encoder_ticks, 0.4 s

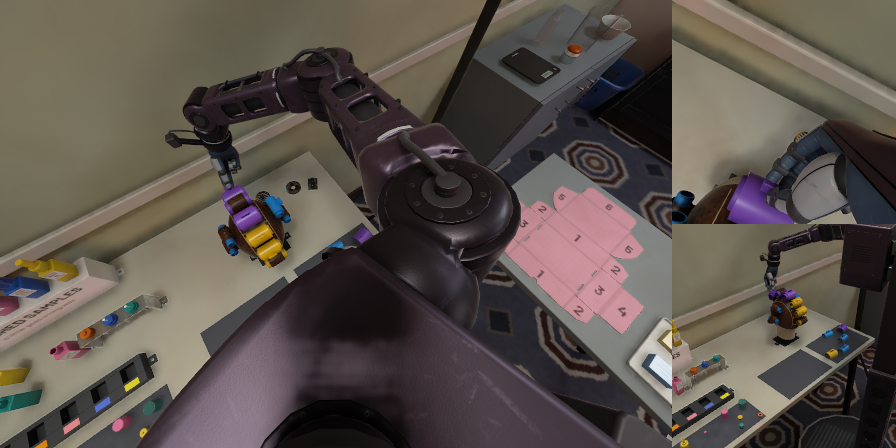R joints 73 37 -93 72 87 -67 64, 530 -144 1011, -50 41 -77, 72 -30 -63, 1, tips 12 31 104, 20 44 105, 5 45 105, -9 36 47, -18 35 42. Torso joints 852. Base. Head -51 66. Camera 90 -48 1549, 25 -32 -91, -78 -63 0
2880,2464,994,2866,3032,1282,2779,1,12,31,104,20,44,105,5,45,105,-9,36,47,-18,35,42,852,0,0,2048,1467,2799

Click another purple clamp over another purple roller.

2878,2465,993,2866,3033,1282,2778,6,12,28,104,20,47,105,5,48,104,-9,36,46,-18,35,42,851,0,0,2048,1469,2798
